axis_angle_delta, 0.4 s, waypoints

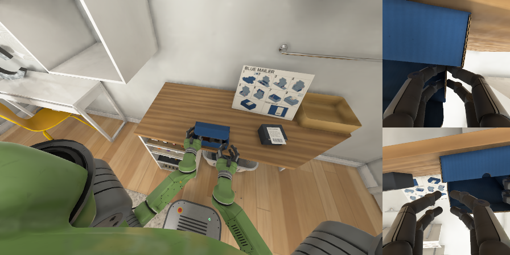R 447 -124 107, 98 -4 -20, 6 99 9, 16, tips 19 -16 146, 18 15 147, -18 15 146, -18 -16 146. L 528 70 96, 98 8 -18, -10 99 -9, 0, tips 18 6 146, 18 -7 146, -18 -7 145, -18 5 145. Base. Camera 101 -31 721, 57 17 -80, 24 -97 -3

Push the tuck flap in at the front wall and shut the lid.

right position: -0.6 1.4 6.9; rotation: -0.26 0.93 0.25 21.6; gripper: 4.0; thumb: 0.0 -1.2 0.0; index: 0.0 1.3 0.0; middle: 0.0 1.3 0.0; ring: 0.0 -1.2 0.0
left position: 0.0 0.0 -0.1; gripper: 0.0; thumb: 0.0 -2.1 -1.1; index: 0.0 3.0 -1.8; middle: 0.0 2.7 -1.6; ring: 0.0 -2.7 -1.7
base: 0.0 0.0 0.0
